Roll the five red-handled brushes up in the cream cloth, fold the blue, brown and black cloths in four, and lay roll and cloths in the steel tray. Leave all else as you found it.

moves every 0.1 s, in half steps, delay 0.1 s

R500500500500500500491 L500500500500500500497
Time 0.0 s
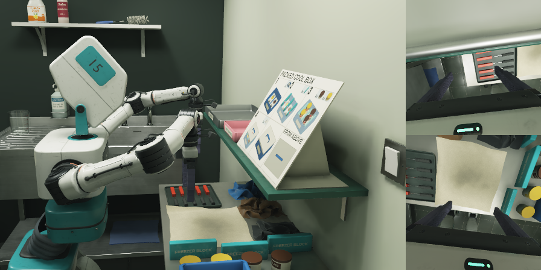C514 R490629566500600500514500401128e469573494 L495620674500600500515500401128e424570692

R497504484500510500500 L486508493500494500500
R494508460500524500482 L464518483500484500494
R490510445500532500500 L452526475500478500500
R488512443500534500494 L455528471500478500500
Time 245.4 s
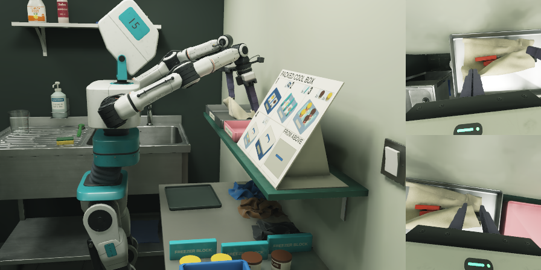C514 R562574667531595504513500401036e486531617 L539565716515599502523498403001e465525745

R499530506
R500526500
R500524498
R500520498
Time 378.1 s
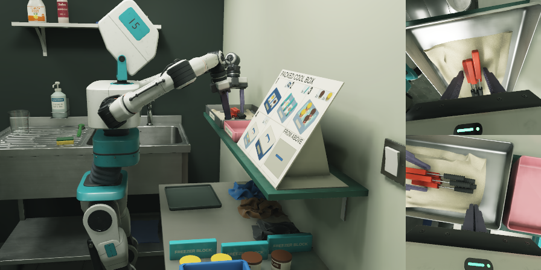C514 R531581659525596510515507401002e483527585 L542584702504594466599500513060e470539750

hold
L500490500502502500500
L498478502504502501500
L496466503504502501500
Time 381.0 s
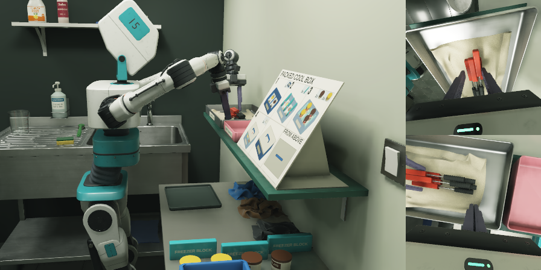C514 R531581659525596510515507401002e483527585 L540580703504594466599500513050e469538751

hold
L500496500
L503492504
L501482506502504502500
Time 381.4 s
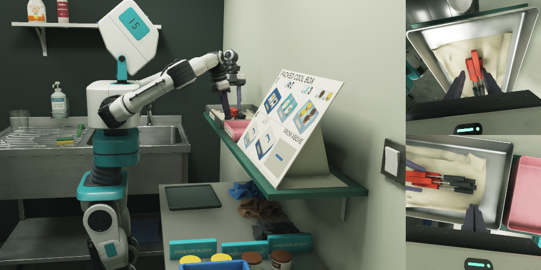C514 R531581659525596510515507401002e483527585 L540580703504594466599500513050e469538751

L499474506506506501500
L499470506510508500500
L500472508510510500500
L498482511508518500500
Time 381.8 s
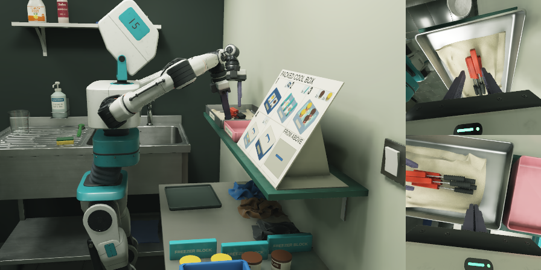C514 R531581659525596510515507401002e483527585 L540574704502596471600500508050e470535746

R500500500498500502500 L495492513508528498497
L491496514508532498500
R500500500498500502500 L489496517508530498500
R502500500498502502500 L485496517507530496500
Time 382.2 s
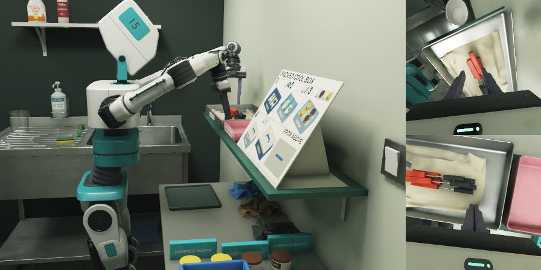C514 R531581659523597509515506401002e483527586 L538572707498597476599499487050e471534740

R502500502499502504500 L483498518507532496496
R502500502497500505500 L482498520508532498500
L481498518508530498500
R502500500498500502500 L481498516508530498500
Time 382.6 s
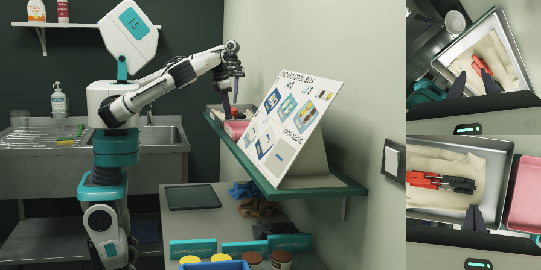C514 R532581659521598507514505401002e484527588 L535571711495598483593498464045e470533741

R502500502498500502500 L481498516508532498497
R502500502498500502500 L482500514508532498500
R502500500498500502500 L484500513507532496500
R502498500498502502500 L486500509505532497500
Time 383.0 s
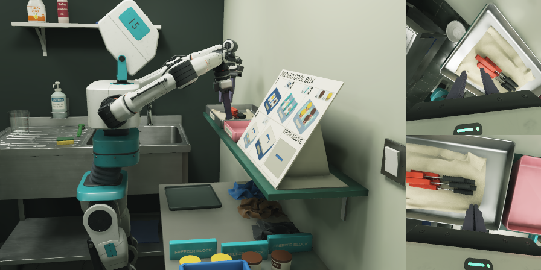C514 R532581659519598506514504401002e484527590 L530571715494599491580499440042e468531745

R500498500498502502500 L486502509505532495500
R500500500496500503500 L486506509505534493500e486492530
L486506509503534493497
R500500500498500502500 L486508509503534495500
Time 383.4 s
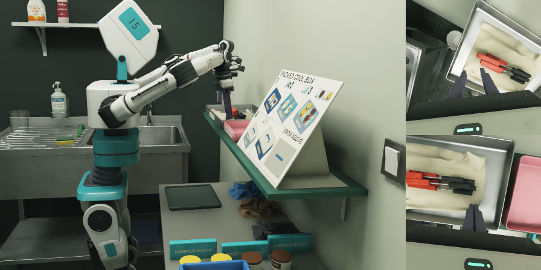C514 R532581659517598505513502401002e484527591 L527572717497600495565499424042e466530749

R502500500499500504500 L487508507503534495500
L487510507503534495500
R502498502498500502500 L487510507503534495500
R500498500496500503500 L489508506503534495500
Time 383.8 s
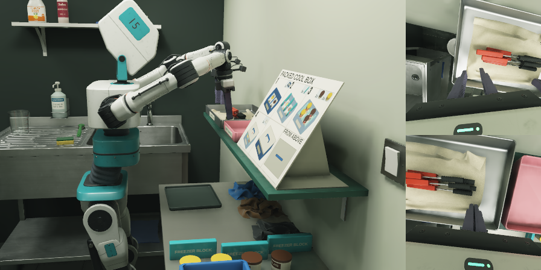C514 R532581659515599504513502401002e485527593 L525574718500600498543499410039e464531755

L491506504503534493497
R500500500498500502500 L495506503503534493500
R500500500498500502500 L496504501503532495500
L498502500502520498500
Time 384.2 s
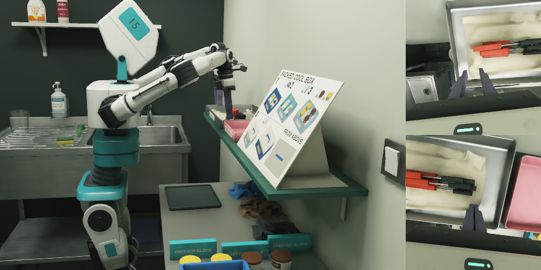C514 R532580659512599502513500401002e485527595 L523575719505600500515500401036e462532760

hold
hold
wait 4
L500508500
L502516500
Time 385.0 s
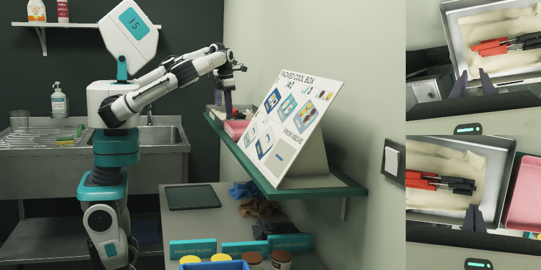C514 R532581659512599502513500401002e485527595 L523575719505600500513500401036e462532761

L502524500
L502528502
L502528502
L502524500
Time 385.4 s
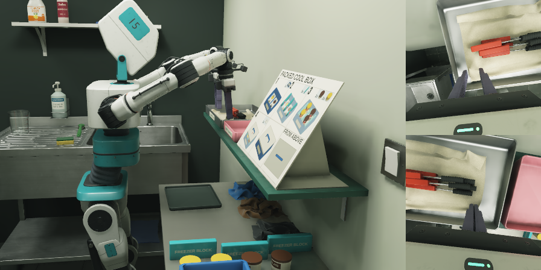C514 R532581659512599502513500401002e485527595 L523580719505600500513500401036e462534762

L502520500
L502514500
Le498496500
L500502500500500500497
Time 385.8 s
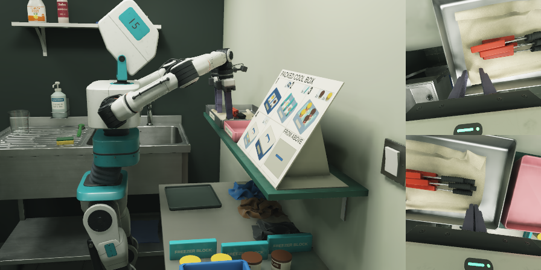C514 R532581659512599502513500401002e485527595 L523584719505600500513500401036e462536763

L498500500500500500508
L500500500500500500492
hold
hold
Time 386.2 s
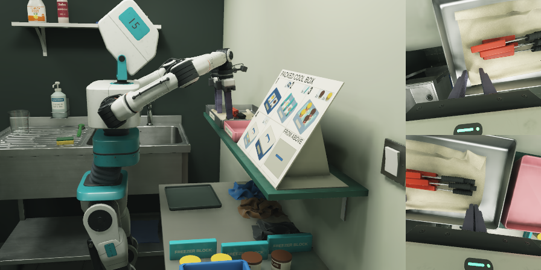C514 R532581659512599502513500401002e485527595 L524585719505600500513500401033e462536763

hold
hold
hold
L500500500500500500495
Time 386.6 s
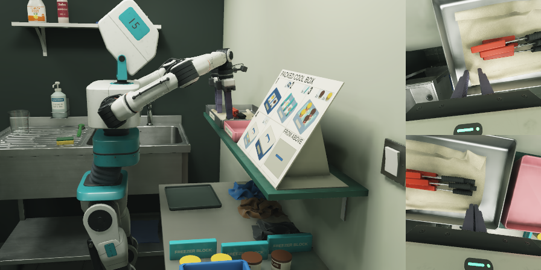C514 R532581659512599502513500401002e485527595 L524585719505600500513500401028e462536763

hold
hold
hold
L500500500500500500494
L500500498
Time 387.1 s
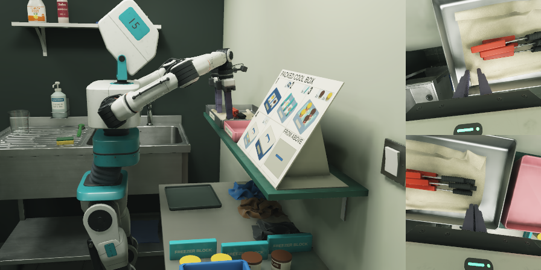C514 R532581659512599502513500401002e485527595 L524585719505600500513500401016e462536763

hold
hold
L500500500500500500494
hold
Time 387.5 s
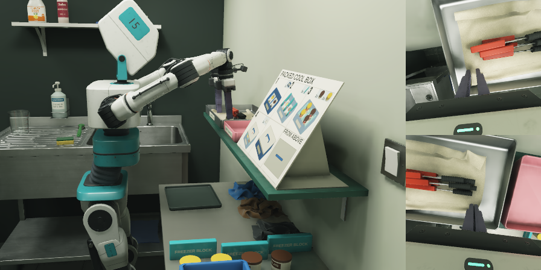C514 R532581659512599502513500401002e485527595 L524585719505600500513500401010e462536763

L500500500500500500497
L500500498
L500500498500500500495
hold
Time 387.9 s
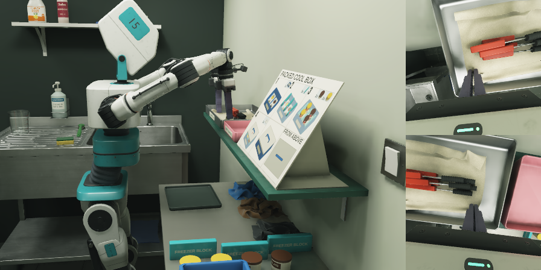C514 R532581659512599502513500401002e485527595 L523585719505600500513500401002e462536763

hold
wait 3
R502492500501500496500 L502486500501500494500
R502484502500500492500 L502470500501500487500
R502476502502500489500 L502458500501500485500
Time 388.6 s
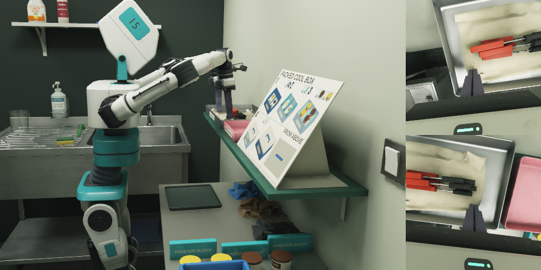C514 R533580659514599502513500401002e485527595 L524583719508600501513500401002e462535763

R505474503501500487500e486480493 L506454501501500485500
R511470502501500485500 L510452500503500483500
R515468503503500483500 L514450499504500479500
R521468502502500481500 L520454500503500477500
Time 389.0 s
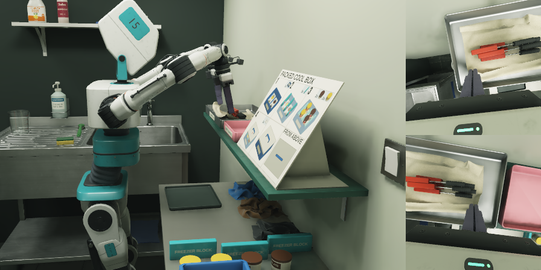C514 R534573660524597503513500401002e483523593 L525573719520598502513500401002e458531764

R525470503502500481500 L527460502503500477500
R532478506502500481500 L534470505504500479500
R536484505502500481500 L540480506502500479500
R533488503502500481500 L538486504502500479500
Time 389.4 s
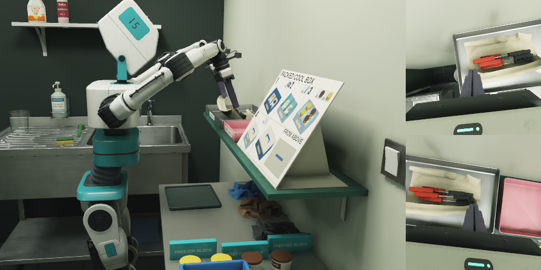C514 R540568661538592505513500401002e481521592 L532565719536593505513500401002e456528765

R527492502503500483500 L531490504502500481500
R515496501502500489500 L517496503501500487500
hold
L500500500
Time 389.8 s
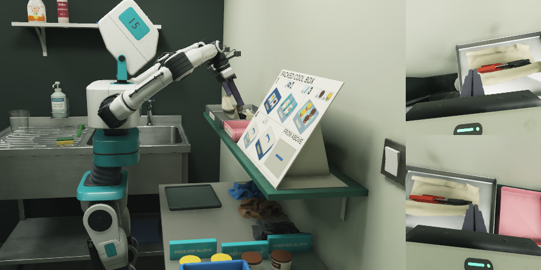C514 R545566661547588506513500401002e480521591 L537563720547588506513500401002e455528766

hold
hold
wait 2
R502502498 L501500504
R503502495 L502500508
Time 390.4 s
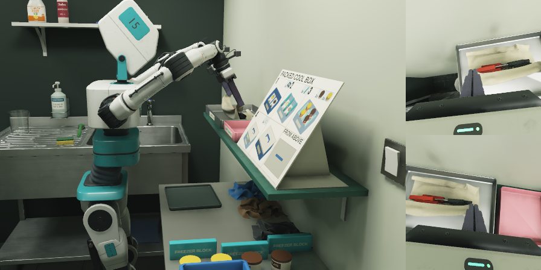C514 R545566661547588506513500401002e480521591 L537563720547588506513500401002e455528766

R505502493500500498500 L502500512500500498500
R505502493 L502500512
R505502493500500498500 L502500510
R507504494 L506502507502500498500
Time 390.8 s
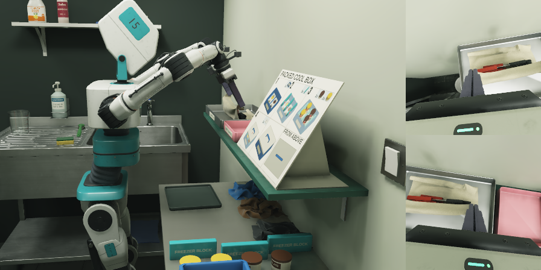C514 R546567660547588506513500401002e480521590 L537563722547588506513500401002e454529767

R510506498500500498500 L511504506
R514506499 L517504505
R520506500500500498500 L524506505
R523508501 L529510504502500498500e506500491
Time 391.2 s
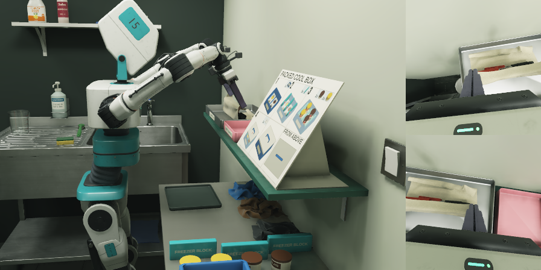C514 R548568660548587506513500401002e481522590 L540563723548587506513500401002e455529767

R523508503 L529512504
R523510501500502498500 L526510505
R521510502 L523514503
R516512501500500500500 L521518504500500500500
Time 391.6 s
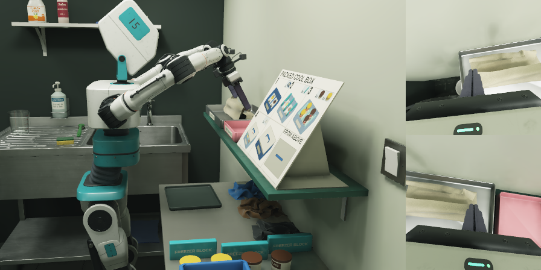C514 R553570660549587506513500401002e482524592 L546566724549587507513500401002e457530765

R515514501498500502500 L517522503498500502500
R513516501499500504500 L515522501
R509514502 L513518501501500504500
R506508501500500502500 L508514500
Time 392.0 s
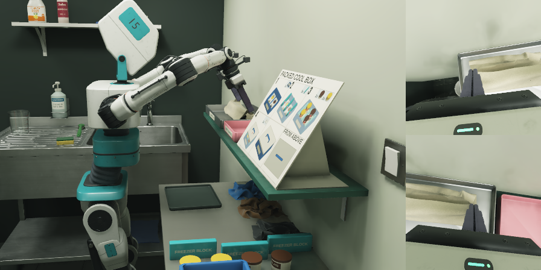C514 R556573661548588506513500401002e484526594 L550570724548588506513499401002e459532764

R504504499 L504506499
hold
hold
hold
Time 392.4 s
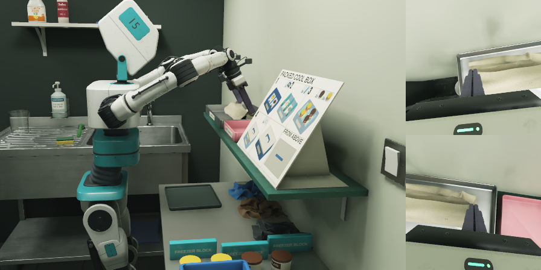C514 R557574661547588506513500401002e485526595 L551572725547588506513500401002e461533763

hold
R502504500499500504500 L502506502499500506500
R504508501498500511500 L506514501499500513500
R504514501499500513500 L508520498499500515500
